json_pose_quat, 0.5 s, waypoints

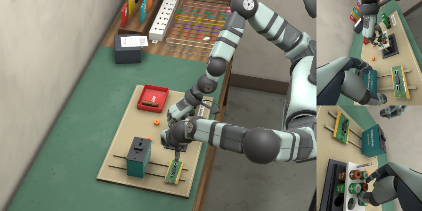R 493 0 931, 19 -19 -96, 72 70 0, 14, tips 12 21 104, 12 58 105, 5 36 62, -8 34 55. L 466 195 998, 0 0 -100, -57 82 0, 60, tips 12 -3 105, 20 -75 105, 5 -76 105, -9 -34 55. Base. Camera 265 1357 2236, 16 -73 -66, -97 -23 2
{"right": {"position": [0.493, 0.000, 0.931], "rotation": [0.124, 0.385, 0.913, -0.050], "gripper": 0.014, "thumb": [0.012, 0.021, 0.104], "index": [0.012, 0.058, 0.105], "middle": [0.005, 0.036, 0.062], "ring": [-0.008, 0.034, 0.055]}, "left": {"position": [0.466, 0.195, 0.998], "rotation": [0.000, 0.299, -0.954, 0.000], "gripper": 0.060, "thumb": [0.012, -0.003, 0.105], "index": [0.020, -0.075, 0.105], "middle": [0.005, -0.076, 0.105], "ring": [-0.009, -0.034, 0.055]}, "base": [0.000, 0.000, 0.000]}

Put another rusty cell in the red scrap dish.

{"right": {"position": [0.494, 0.000, 0.931], "rotation": [0.124, 0.386, 0.913, -0.051], "gripper": 0.006, "thumb": [0.012, 0.025, 0.105], "index": [0.012, 0.053, 0.105]}, "left": {"middle": [0.005, -0.075, 0.105]}}
